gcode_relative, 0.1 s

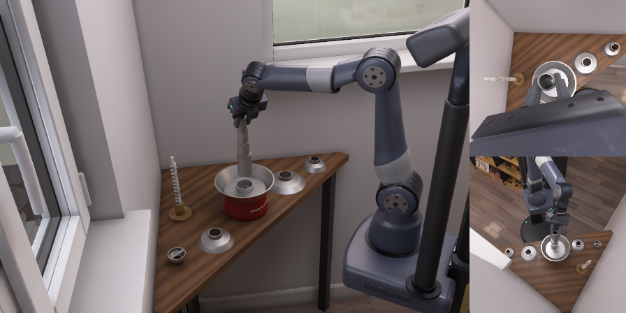R 571 -27 336, 41 -28 -87, -57 -82 0, 29. Camera -154 1199 1102, 45 -72 -53, -87 -49 -6

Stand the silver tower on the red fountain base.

G91 G1 X-0.2 Y1.0 Z-0.1 A0.0 B0.1 C0.3 S0.4
